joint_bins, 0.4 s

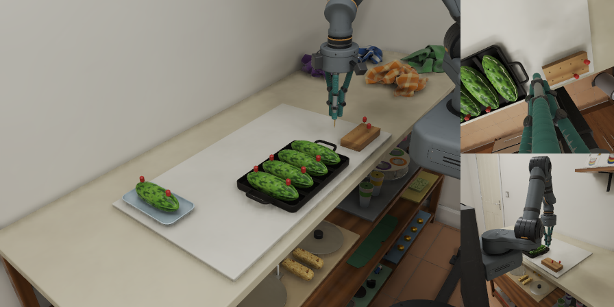R joints 55 -85 23 119 -13 45 -3, 422 23 124, 0 -2 -100, 37 -93 1, 11. Torso joints 812. Base. Camera -146 1034 671, 61 -61 -51, -73 -68 -6

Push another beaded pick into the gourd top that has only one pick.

86 139 143 90 121 155 151 16 128 128 128 128
